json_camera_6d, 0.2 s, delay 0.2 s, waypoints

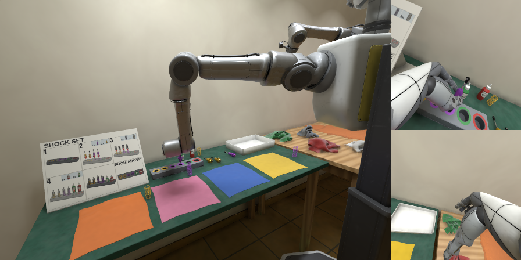R 529 -330 1082, 6 97 25, -6 -25 97, 104, tips 9 -10 133, 25 112 135, 7 113 135, -11 113 131. L -94 128 1003, 48 35 80, 84 8 -54, 4, tips 16 -35 134, 17 -63 135, 7 -49 68, -12 -46 60. Base. Camera 482, -6 -97 -25
{"right": {"position": [0.529, -0.330, 1.082], "rotation": [-0.997, 0.071, -0.042, -0.058, -0.247, 0.967], "gripper": 0.104, "thumb": [0.009, -0.010, 0.133], "index": [0.025, 0.112, 0.135], "middle": [0.007, 0.113, 0.135], "ring": [-0.011, 0.113, 0.131]}, "left": {"position": [-0.094, 0.128, 1.003], "rotation": [0.256, -0.932, 0.258, 0.839, 0.081, -0.538], "gripper": 0.004, "thumb": [0.016, -0.035, 0.134], "index": [0.017, -0.063, 0.135], "middle": [0.007, -0.049, 0.068], "ring": [-0.012, -0.046, 0.060]}, "base": [0.000, 0.000, 0.000]}

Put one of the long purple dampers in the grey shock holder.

{"right": {"position": [0.529, -0.330, 1.082], "rotation": [-0.997, 0.071, -0.042, -0.059, -0.248, 0.967], "gripper": 0.104, "thumb": [0.009, -0.010, 0.133], "index": [0.025, 0.112, 0.135], "middle": [0.007, 0.113, 0.135], "ring": [-0.011, 0.113, 0.131]}, "left": {"position": [-0.095, 0.148, 1.009], "rotation": [0.250, -0.933, 0.259, 0.840, 0.076, -0.537], "gripper": 0.000, "thumb": [0.018, -0.055, 0.127], "index": [0.020, -0.045, 0.128], "middle": [0.007, -0.048, 0.068], "ring": [-0.012, -0.046, 0.060]}, "base": [0.000, 0.000, 0.000]}
